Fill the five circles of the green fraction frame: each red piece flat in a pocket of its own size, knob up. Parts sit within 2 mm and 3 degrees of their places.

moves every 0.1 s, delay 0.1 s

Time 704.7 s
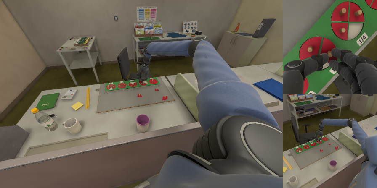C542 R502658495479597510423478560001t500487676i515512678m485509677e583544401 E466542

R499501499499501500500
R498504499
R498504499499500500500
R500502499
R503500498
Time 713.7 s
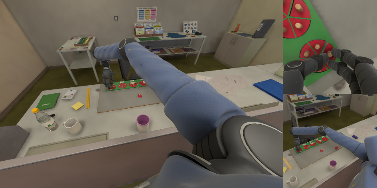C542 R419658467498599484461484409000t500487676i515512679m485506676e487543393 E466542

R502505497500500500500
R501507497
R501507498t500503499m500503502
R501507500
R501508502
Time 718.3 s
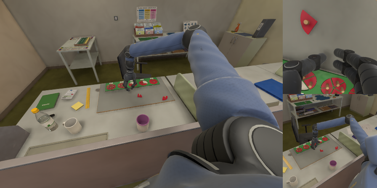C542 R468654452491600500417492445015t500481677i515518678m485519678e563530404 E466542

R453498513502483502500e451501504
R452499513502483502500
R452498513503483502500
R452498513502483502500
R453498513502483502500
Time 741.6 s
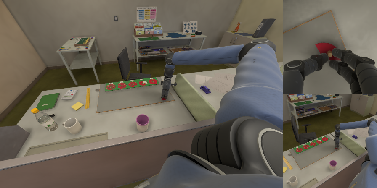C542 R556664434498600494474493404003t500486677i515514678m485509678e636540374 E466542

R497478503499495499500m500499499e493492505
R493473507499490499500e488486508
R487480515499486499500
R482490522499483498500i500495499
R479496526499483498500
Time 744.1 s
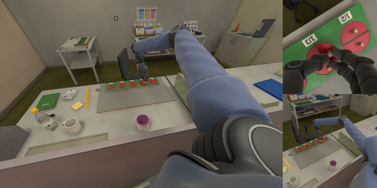C542 R510657495519598506591485460001t500487676i515513679m485508677e552533405 E466542

Re497510501
R500498498501500500500
hold
hold
R500501498499498500500
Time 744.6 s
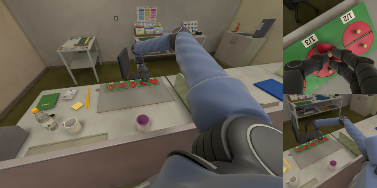C542 R511658495519598507591486461001t500487676i515513679m485508677e554533405 E466542

R500504497498497500500
R500504497
R500502498
R499499497
R498498496
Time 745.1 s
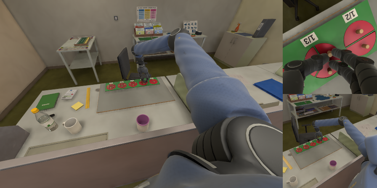C542 R511661494519598506592485463001t500487676i515513679m485508677e553535405 E466542

R498499497
R500500498t500502500i500496498
R500500499t500501500i500499499
R501500500t500499500i500501500m500501500
Rt500497500i500502500m500503500
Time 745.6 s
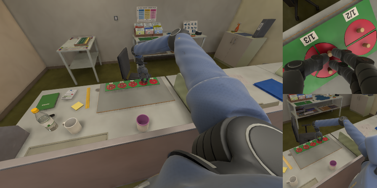C542 R510661494518598506592485463001t500487676i515514679m485508677e552535405 E466542

Rt500496500i500503500m500504500
R500498498t500494500i500504500m500505500
R500495498t500493501m500506501
R500487499t500493501m500506501
R500480498t500494501i500503500m500507501
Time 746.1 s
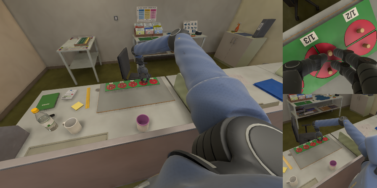C542 R510660494519598506592485463013t500481676i515518679m485514677e553534405 E466542

R500473496t500489500i500511499m500514500
R500470494t500482500i500519499m500520500
R501468489t500477500i500525500m500525500
R502468483t500474500i500527500m500527500
R504467479t500482500i500520500m500520500
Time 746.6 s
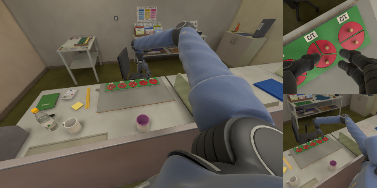C542 R511645491518598506592485463058t500458677i515539678m485539678e560524403 E466542

R503468478e515481494
R503468477
R502469477
R503473479
R503479481
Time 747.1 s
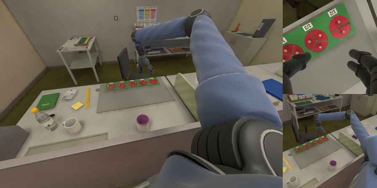C542 R512629479518598507592485463088t500444677i515554678m485554678e572513399 E466542

R502486487
R501493493
R499496496
hold
hold
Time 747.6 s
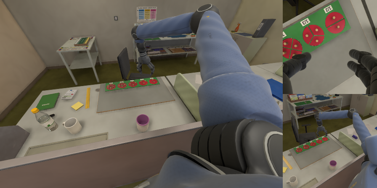C542 R513624475518598506592485463088t500444677i515555678m485554678e574511398 E466542

hold
hold
hold
hold
hold
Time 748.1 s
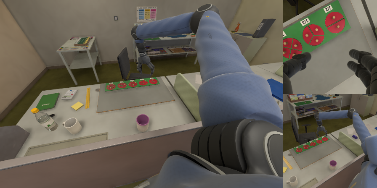C542 R513624475518598506592485463088t500444677i515555678m485554678e574511398 E466542

hold
hold
hold
hold
hold
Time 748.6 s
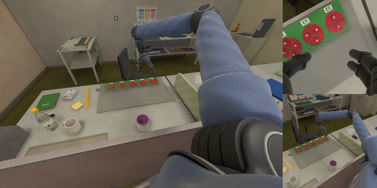C542 R513624475518598506592485463088t500444677i515555678m485554678e574511398 E466542

done
